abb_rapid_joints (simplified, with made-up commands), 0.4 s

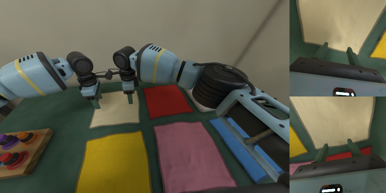R joints 122 -1 -88 59 90 -91 -32, 589 35 73, 0 1 -100, 100 3 0, 61. L joints 122 36 -90 87 90 -90 -34, 577 199 64, -1 0 -100, -100 -8 1, 61. Torso joints 338. Base. Head -5 45. Camera 218 -7 441, 70 -6 -71, -9 -100 0
T_ROB_R: MoveAbsJ [122.2,-0.8,-88.5,58.9,89.9,-91.1,-31.8], v10, fine, tool0;
T_ROB_R: g_MoveTo 60.8;
T_ROB_L: MoveAbsJ [121.9,35.6,-89.9,87.3,90.3,-90.5,-33.9], v10, fine, tool0;
T_ROB_L: g_MoveTo 60.9;
Set_torso [338.1];
Set_base [0.0,0.0,0.0];
Set_head [-5.1,45.0];

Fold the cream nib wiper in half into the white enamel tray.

T_ROB_R: MoveAbsJ [119.6,-2.1,-89.6,56.6,88.1,-88.6,-32.8], v80, fine, tool0;
T_ROB_L: MoveAbsJ [120.1,33.9,-92.3,84.6,89.1,-86.9,-36.5], v100, fine, tool0;
Set_base [0.0,0.1,0.0];
